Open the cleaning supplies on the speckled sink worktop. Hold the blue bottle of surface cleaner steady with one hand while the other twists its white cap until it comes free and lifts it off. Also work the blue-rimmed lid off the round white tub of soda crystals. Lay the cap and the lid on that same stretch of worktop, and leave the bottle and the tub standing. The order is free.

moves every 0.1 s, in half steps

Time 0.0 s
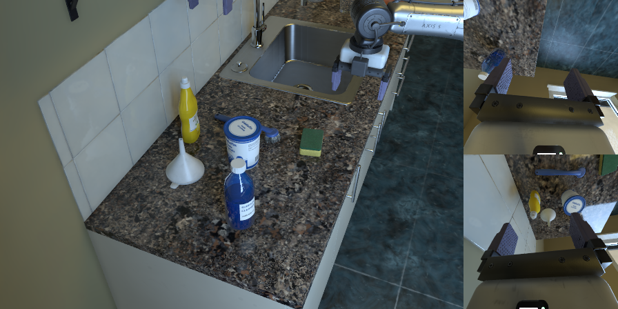C542 R484642559500600500591500458094e501617636 L571656475500600500591500458094e652615482

R500500500500500500460
R503506493500502500460e495494497 L504504501498504500500
R507516482500506500460e491488494 L509512502496512501500
R513524473500510500500e487486486 L514520501492518503500
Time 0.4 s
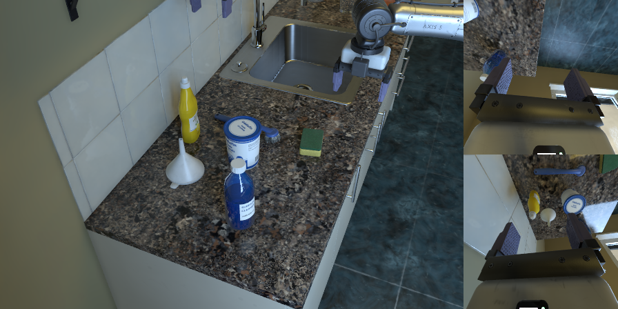C542 R485644557500600500589500455080e500616635 L572657475499600498588500453094e653616482

R522528465500514500468e490492477 L518524501491524504500
R533528457500516500500e490498469 L521528502489530504500
R544526449498516500500e489500461 L521530502486532503500
R553524448498516500500e492506457 L523530502486534503500
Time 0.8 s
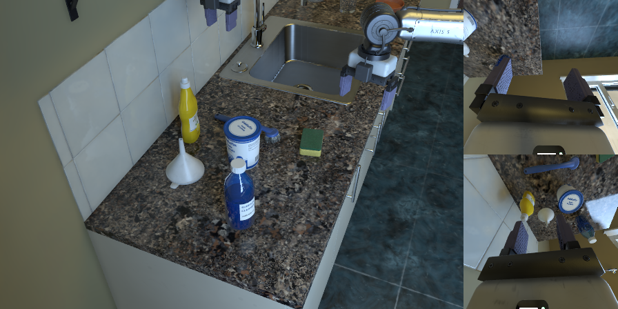C542 R492650547500600500584500445052e498615629 L576663476495599489576497435094e659618481

R557522447500518500500e503526449 L521528502486536503500
R563520446500518498500e508532444 L520526500484536501500
R565518445500518498500e508528444 L520526500484534499500
R564514448500518500500e506520444 L519524503484534499500
